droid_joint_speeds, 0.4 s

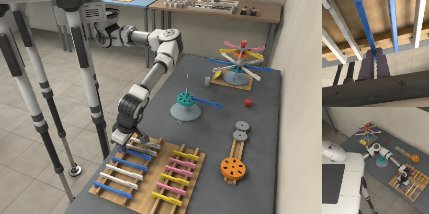R joints 44 98 103 92 67 76 -91, 207 -515 858, -20 17 -97, -64 -77 0, 7. Torso joints 627. Base. Camera 187 -1162 1538, 21 76 -61, 96 -27 -1

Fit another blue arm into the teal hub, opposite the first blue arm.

[-0.28, 0.15, -0.19, 0.25, -0.01, 0.44, 1.16, 1.00, 0.000, 0.000, 0.000, 0.000]
